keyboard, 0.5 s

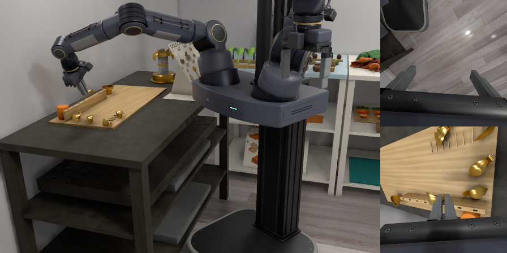R -449 456 1645, 16 89 44, -32 46 -83, 4. L 270 253 981, 0 100 0, 54 0 -84, 110. Base. Camera 581, -1 35 94, 100 3 0

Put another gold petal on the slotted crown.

R> r1 x4 L> d1 B -38 -25 -0.1
